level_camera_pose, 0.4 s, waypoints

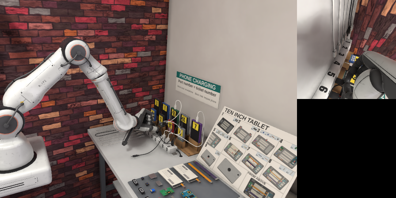R 70 597 1249, 88 38 27, -30 0 96, 0, tips 22 57 155, 26 76 157, 10 64 90, -14 60 80, -31 59 73. Base. Camera 662, 1 32 95, 100 -3 0
R517649562588538527470500596000t500500500i500500500m500500500r500500500l500500500 B500500500

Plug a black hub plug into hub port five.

R517649562589538527470500596008t502488499i498512500m500499510r500497513l501497511
